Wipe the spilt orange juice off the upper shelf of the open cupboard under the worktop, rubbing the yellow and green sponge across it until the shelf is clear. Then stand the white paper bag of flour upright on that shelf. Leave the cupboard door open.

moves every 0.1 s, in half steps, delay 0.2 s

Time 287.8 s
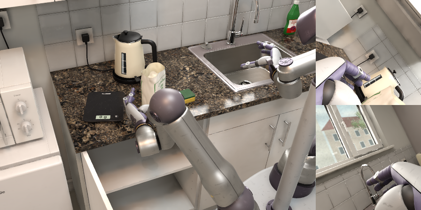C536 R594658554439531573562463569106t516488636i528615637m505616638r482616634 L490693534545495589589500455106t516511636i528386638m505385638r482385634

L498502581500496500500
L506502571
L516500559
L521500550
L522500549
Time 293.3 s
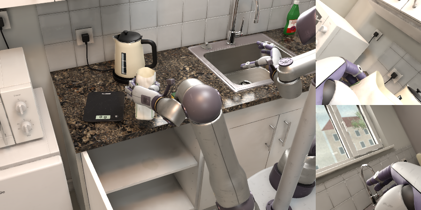C536 R594658554438531573562463569106t516488636i528615637m506616638r482616634 L489678525502522598600500498067t516489637i526405638m505405638r484405634

L473522418498464499500r499506500
L471528428500462500500r499505500
L471536436500462500500r499505500
L473542444500462500500r499505500
L472552450500462500500r499505500
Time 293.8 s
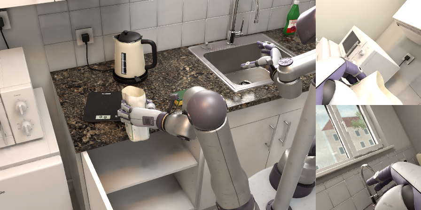C536 R594658554439531573562463569106t516488636i528615637m506616638r482616634 L480685503469522592595500532067t517489637i526405638m505405638r484405634

L474562454500462500500r499505500
L476576455500462500500r499505500
L480590460500464500500r499505500
L485598463500470500500r499505500
L490602466500474500500r499505500
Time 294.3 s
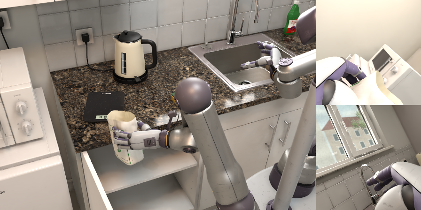C536 R594658554439531573562463569106t516488636i528615637m506616638r482616634 L472704489439522576578500563067t517489637i526405638m505405638r484405634

L493604470500480500500r499505500
L497604477500486500500r499505500
L502606489r499505500
L503602507500500500500r499505500
L501596529500510500500r499505500
